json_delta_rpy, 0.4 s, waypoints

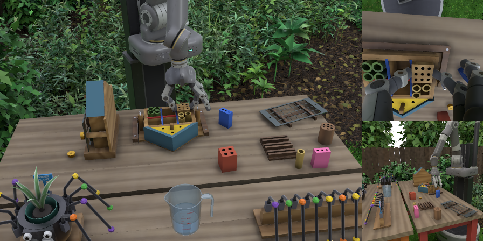R 385 -44 87, 1 4 -100, 33 94 4, 44, tips 0 -35 176, 30 95 176, 0 32 178, -30 95 176. Base. Camera 1534 -568 863, -76 34 -56, 43 90 -4

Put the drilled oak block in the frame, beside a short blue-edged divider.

{"arm": {"position": {"x": 0.1, "y": 0.1, "z": 17.6}, "grip": 0.30, "thumb": {"thumb_x": 0.0, "thumb_y": -1.6, "thumb_z": 0.0}, "index": {"index_x": 0.0, "index_y": -0.4, "index_z": 0.2}, "middle": {"middle_x": 0.0, "middle_y": 1.2, "middle_z": 0.1}, "ring": {"ring_x": 0.0, "ring_y": -0.4, "ring_z": 0.2}}}
